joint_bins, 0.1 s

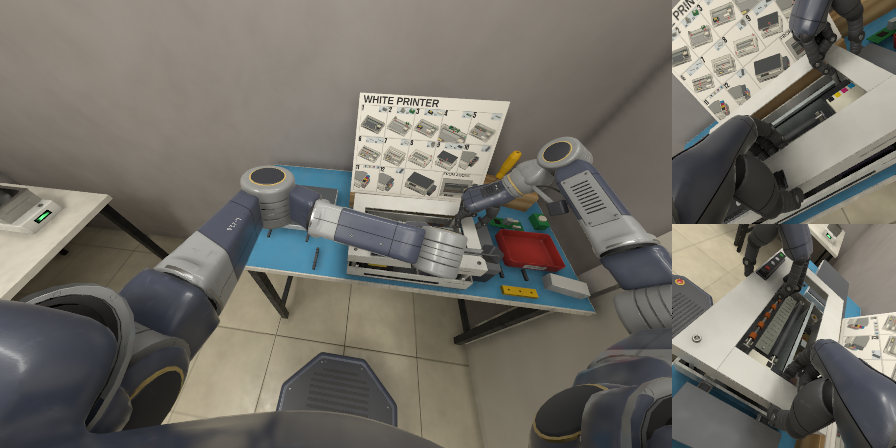R joints 50 74 -72 60 98 -93 -81, 531 -300 930, -1 -11 -99, 0 99 -11, 20, tips 15 22 124, 15 69 125, 7 45 63, -10 42 56, -22 42 51. L joints -11 77 -91 89 39 -94 101, 419 -145 927, 2 -5 -100, -100 -1 -2, 46, tips 15 -15 124, 21 -77 125, 4 -76 125, -13 -79 121, -28 -74 109. Torso joints 578. Base. Camera 108 9 1431, 59 9 -80, 15 -99 0

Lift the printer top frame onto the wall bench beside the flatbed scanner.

128 131 130 129 129 125 130 79 128 125 128 128 132 128 128 128 131 128 127 129 128 127 131 128 130 129 129 130 127 127 84 128 128 128 128 128 128 128 128 128 128 128 128 128 128 128 128 128 128 128
